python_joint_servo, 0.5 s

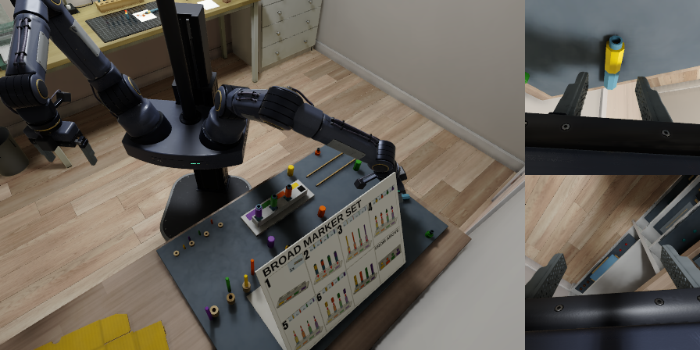R joints -29 8 -15 101 -18 78 18, 390 -200 1078, 0 0 -100, 0 100 0, 110. L joints 21 48 -71 75 29 38 26, 284 757 905, -13 48 -87, -97 -24 1, 54. Torso joints 494. Base. Camera 905 366 1726, -62 -4 -78, -9 100 2
right.servo_j([-0.508, 0.132, -0.270, 1.754, -0.313, 1.357, 0.319])
right.gripper.move(0.110)
left.servo_j([0.367, 0.839, -1.231, 1.315, 0.513, 0.661, 0.455])
left.gripper.move(0.054)
torso.move(0.494)
base.move(0.000, 0.000, 0.000)

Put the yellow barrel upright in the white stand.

left.servo_j([0.390, 0.865, -1.195, 1.329, 0.529, 0.614, 0.446])
left.gripper.move(0.048)
